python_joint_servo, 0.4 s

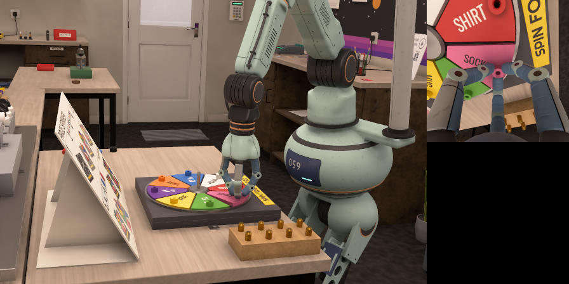R joints -19 33 110 -5 30 -86, 425 152 57, -1 0 -100, -33 95 0, 13, tips 0 -14 146, 14 7 145, -11 7 145. Torso joints 283. Base. Camera 1178 1100 500, -56 -79 -26, -82 57 5
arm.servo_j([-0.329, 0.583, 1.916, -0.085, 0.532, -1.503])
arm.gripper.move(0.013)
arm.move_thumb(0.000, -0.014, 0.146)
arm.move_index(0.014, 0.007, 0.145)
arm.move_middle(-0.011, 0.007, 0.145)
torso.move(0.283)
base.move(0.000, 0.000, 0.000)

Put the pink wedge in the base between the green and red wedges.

arm.servo_j([-0.327, 0.592, 1.916, -0.086, 0.526, -1.503])
arm.gripper.move(0.022)
arm.move_thumb(0.000, -0.020, 0.146)
arm.move_index(0.018, 0.010, 0.145)
arm.move_middle(-0.016, 0.009, 0.144)
